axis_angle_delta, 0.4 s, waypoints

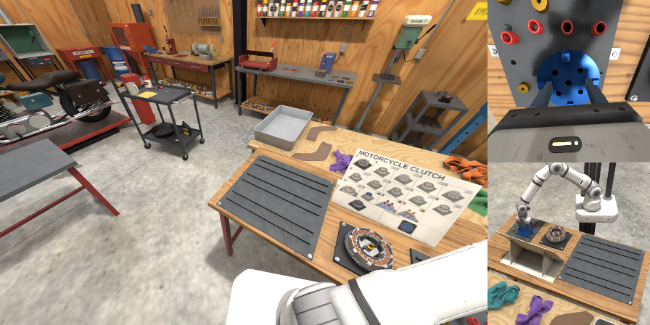R 276 -533 885, -1 0 -100, 28 96 0, 65. Base. Camera 6 164 1584, 73 12 -68, 17 -99 0

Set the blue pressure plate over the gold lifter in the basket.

gripper: 7.6
base: 0.0 0.0 0.0
